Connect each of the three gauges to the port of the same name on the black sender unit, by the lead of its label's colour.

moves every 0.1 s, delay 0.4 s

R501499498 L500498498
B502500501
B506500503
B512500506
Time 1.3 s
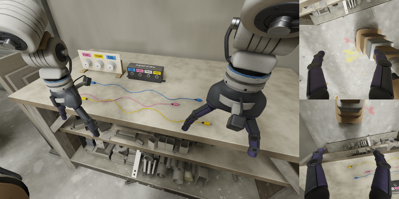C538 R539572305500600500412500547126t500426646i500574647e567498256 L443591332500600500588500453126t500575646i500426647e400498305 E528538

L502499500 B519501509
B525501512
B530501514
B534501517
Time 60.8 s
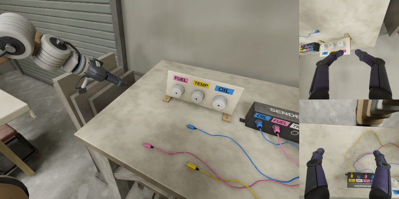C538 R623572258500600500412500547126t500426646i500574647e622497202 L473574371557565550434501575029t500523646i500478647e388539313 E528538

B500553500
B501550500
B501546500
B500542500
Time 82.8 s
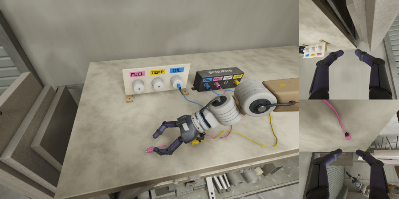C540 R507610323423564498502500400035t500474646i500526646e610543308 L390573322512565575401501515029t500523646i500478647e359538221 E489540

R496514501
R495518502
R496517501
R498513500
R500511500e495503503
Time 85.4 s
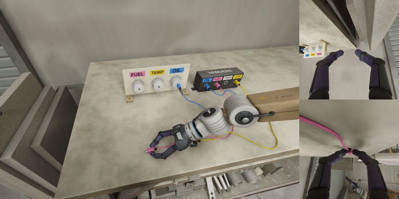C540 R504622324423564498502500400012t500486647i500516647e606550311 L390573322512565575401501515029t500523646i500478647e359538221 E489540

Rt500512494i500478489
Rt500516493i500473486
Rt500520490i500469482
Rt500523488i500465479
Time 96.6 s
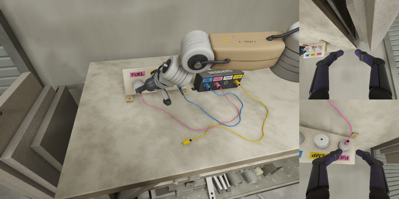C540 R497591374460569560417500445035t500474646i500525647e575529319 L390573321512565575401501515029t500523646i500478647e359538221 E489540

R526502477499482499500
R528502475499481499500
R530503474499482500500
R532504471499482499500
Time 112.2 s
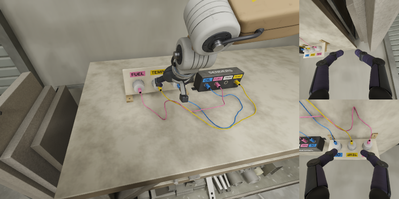C540 R520578363494577564400500491060t500461646i500538646e573506310 L390573322512565575401501515029t500523646i500478647e359538222 E489540

R535511531501497500500t500514496i500478493
R538512530501497500500t500504499i500493498
R542512529t500515496i500479493e530516498
R543511526501498501500t500494503i500509504e528514496
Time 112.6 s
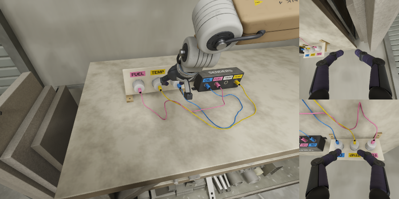C540 R526580370494577564400500490038t500473646i500528646e579509311 L390573322512565575401501515029t500523646i500478647e360538222 E489540

R545511524501498501500
R546512521501498500500
R548512519501498500500
R546512518501498500500t500499500
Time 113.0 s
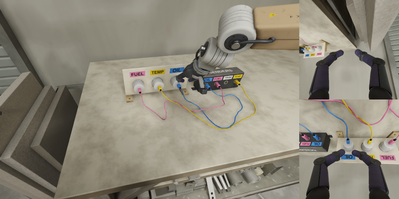C540 R541586383492576564401500487014t500483643i500513643e592516311 L390573321512565575401501515029t500523646i500478647e359538221 E489540

R543514517501498500500
R538517516
R529519515501499500500
R519519514501499500500
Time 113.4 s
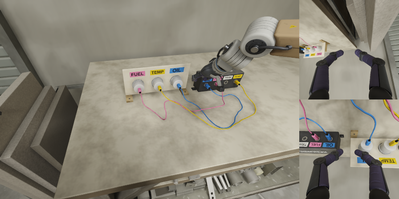C540 R561591393489576564401500484030t500476646i500522647e604523308 L390573321512565575401501515029t500523646i500478647e359538221 E489540

R509516510501499500500
R503511506
R501506503
hold
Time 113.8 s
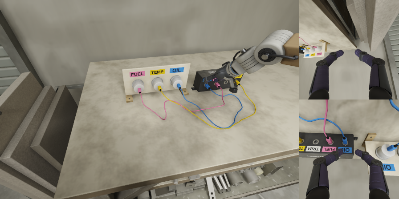C540 R577599401488576564402500481031t500476646i500523647e608530308 L390573321512565575401501515029t500523646i500478647e359538221 E489540

hold
hold
hold
hold
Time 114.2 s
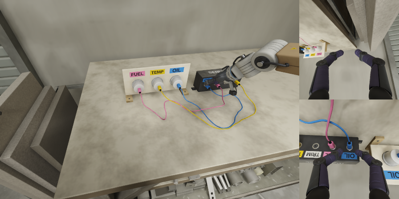C540 R579605405487575565402500480031t500476646i500523647e607534309 L390573321512565575401501515029t500523646i500478647e359538221 E489540

hold
R499499498
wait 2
R500498499
hold
R500499499
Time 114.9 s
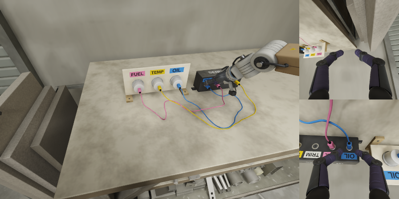C540 R579605405487575565402500480031t500476646i500523647e607534309 L390573321512565575401501515029t500523646i500478647e359538221 E489540

R500504503
R499509506501499501500
R498511507
R499510505
R500508502
R500505501
R500503500
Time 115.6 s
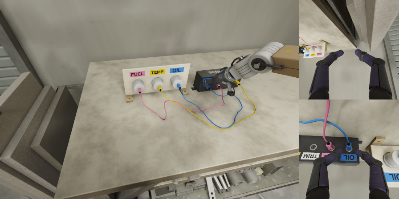C540 R578607407486575565402500480031t500476646i500523647e605536311 L390573321512565575401501515029t500523646i500478647e359538221 E489540

hold
hold
R501498498
Rt500505500i500495500
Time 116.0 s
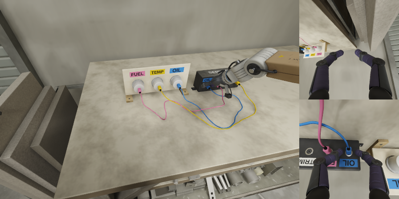C540 R578611408486574565402500479031t500476646i500523647e603539312 L390573321512565575401501515029t500523646i500478647e359538221 E489540

hold
Rt500505500i500495500
Rt500505500i500495500
Rt500505500i500495500
Rt500505500i500495500
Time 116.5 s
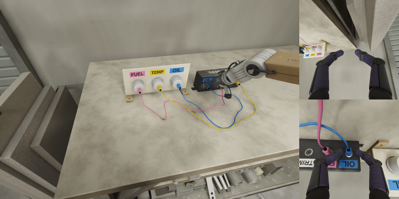C540 R578612409486574565402500480026t500478646i500521647e603539312 L390573321512565575401501515029t500523646i500478647e359538221 E489540

Rt500501500i500494500
Ri500494500
Rt500508497i500490496
Rt500521490i500473485
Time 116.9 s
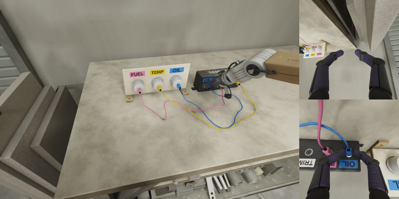C540 R578612409486574565402500480015t500484646i500515647e603539312 L390573321512565575401501515029t500523646i500478647e359538221 E489540

Rt500532481i500460470
Rt500534479i500457466
Ri500456467
hold
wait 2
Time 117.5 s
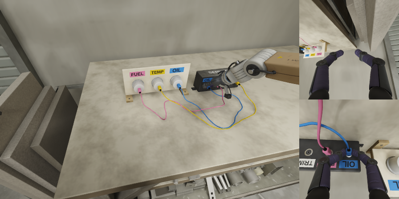C540 R578612409486574565402500480008t500487645i500511646e603539312 L390573321512565575401501515029t500523646i500478647e359538221 E489540

R500498500
R499499502
R499499503
R499499505
R499499506
R498499507
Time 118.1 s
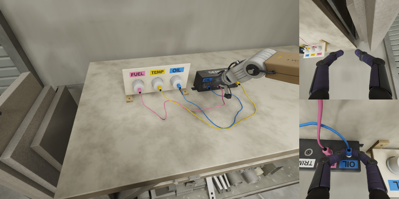C540 R578612409486575565402500479008t500487645i500511646e603539312 L390573321512565575401501515029t500523646i500478647e359538221 E489540

hold
hold
R499499507
hold
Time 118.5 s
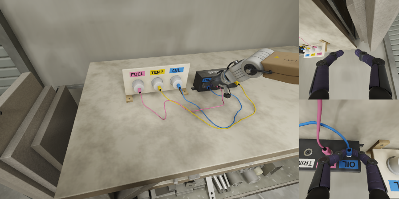C540 R578612410486575565402500479008t500488645i500512646e601540314 L390573322512565575401501515029t500523646i500478647e359538222 E489540

R498499507
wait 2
R499499501
R500499496
R501499495
hold
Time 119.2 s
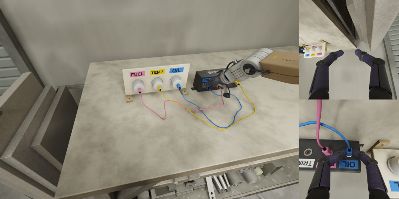C540 R578612411486575565402500480008t500488644i500512646e600540315 L390573322512565575401501515029t500523646i500478647e359538223 E489540

hold
hold
Rt500525487i500464478
Rt500509496i500486494
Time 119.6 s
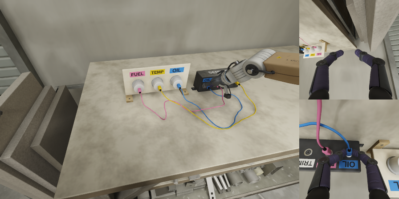C540 R578612409486574565402500480008t500488645i500512646e603539312 L390573322512565575401501515029t500523646i500478647e359538222 E489540

Rt500499500i500501500
Rt500497500i500503500
Rt500496500i500504500
Rt500483500i500518499
Rt500475500i500525499
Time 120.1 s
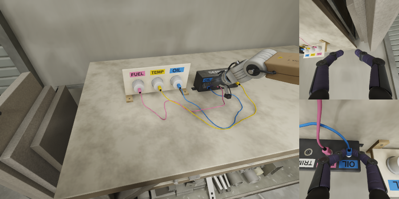C540 R578612409486574566402500480009t500487645i500513647e603539312 L390573321512565575401501515029t500523646i500478647e359538221 E489540

Rt500482501i500520500
hold
hold
Ri500501500
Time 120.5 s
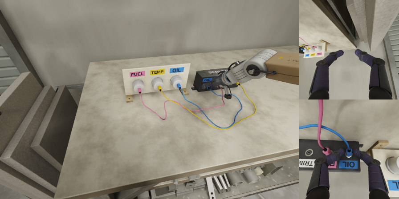C540 R578612408486574565402500480031t500475646i500523647e603539312 L390573321512565575401501515029t500523646i500478647e359538221 E489540

hold
R500497498
R501491492
R503482485
R505473477
R507467470
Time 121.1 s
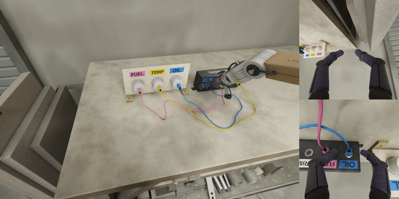C540 R578612408486574565402500480060t500462646i500538647e603539312 L390573321512565575401501515029t500523646i500478647e359538221 E489540

R508464464500500500500
R508464461
R508469461e523487474
R508474463
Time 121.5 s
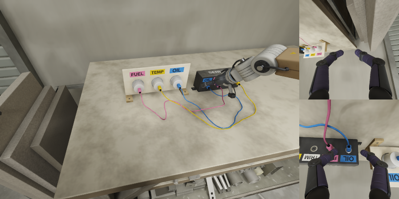C540 R579606403486574566402500480060t500462646i500538647e610535307 L390573321512565575401501515029t500523646i500478647e359538221 E489540

R506479468
R504484474
R502491485
R501496495
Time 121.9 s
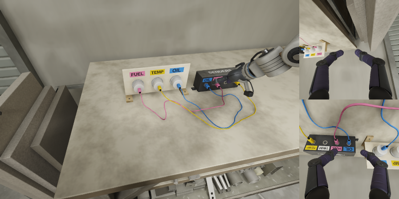C540 R582592387486574566402500480060t500462646i500538647e622529296 L390573321512565575401501515029t500523646i500478647e359538221 E489540

hold
hold
hold
hold
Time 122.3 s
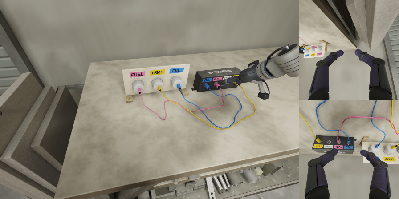C540 R584585377486574566402500480060t500462646i500538647e628529288 L390573322512565575401501515029t500523646i500478647e359538222 E489540

hold
hold
hold
hold
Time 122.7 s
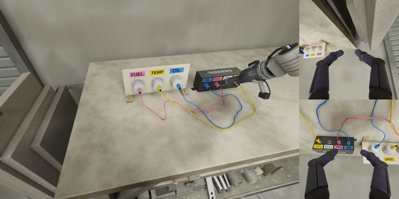C540 R584585377486574565402500480060t500462646i500538647e628529288 L390573322512565575401501515029t500523646i500478647e359538221 E489540

hold
hold
hold
hold
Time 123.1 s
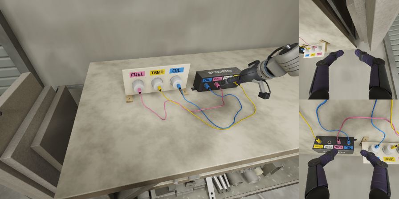C540 R584585377486574565402500480060t500462646i500538647e628529288 L390573322512565575401501515029t500523646i500478647e359538221 E489540

hold
hold
hold
hold
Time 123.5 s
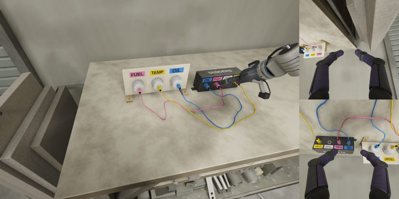C540 R584585377486574565402500480060t500462646i500538647e628529288 L390573322512565575401501515029t500523646i500478647e359538221 E489540

done
